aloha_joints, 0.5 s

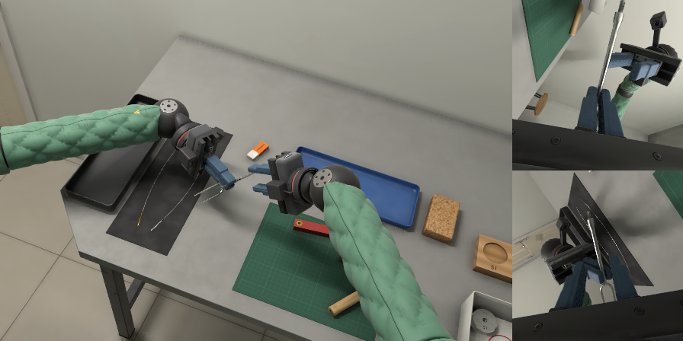R joints -32 102 21 106 144 -39 37, 735 -497 155, 44 68 -59, -48 -38 -79, 31. L joints 74 -6 -80 56 -24 69 10, 729 -438 135, -65 -76 -5, 9 -14 99, 5. Torso joints 561. Camera 55 -527 1018, 63 3 -78, 16 -98 9
[1.283, -0.109, -1.398, 0.986, -0.413, 1.205, 0.178, 0.04, -0.553, 1.776, 0.372, 1.856, 2.522, -0.686, 0.642, 0.29, 0.561]

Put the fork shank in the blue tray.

[1.283, -0.109, -1.398, 0.987, -0.413, 1.204, 0.178, 0.00, -0.556, 1.776, 0.372, 1.857, 2.523, -0.682, 0.641, 0.29, 0.561]
